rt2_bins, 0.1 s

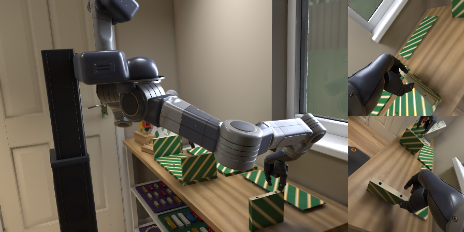R 486 -275 897, -1 1 -100, -1 100 1, 19, tips 15 23 124, 15 70 126, 7 43 74, -10 40 66, -21 39 60. L 424 142 935, 1 1 -100, -90 43 0, 19, tips 15 -23 125, 15 -70 126, 7 -44 74, -10 -40 65, -22 -39 59. Base. Camera -159 -1018 1330, 37 91 -20, 92 -39 -6

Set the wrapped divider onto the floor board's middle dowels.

0 128 128 127 128 128 128 205 128 128 128 128 128 128 128 128 128 128 128 128 128 128 128 128 128 128 128 128 128 204 128 128 128 128 128 128 128 128 128 128 128 128 128 128 128 128 128 128
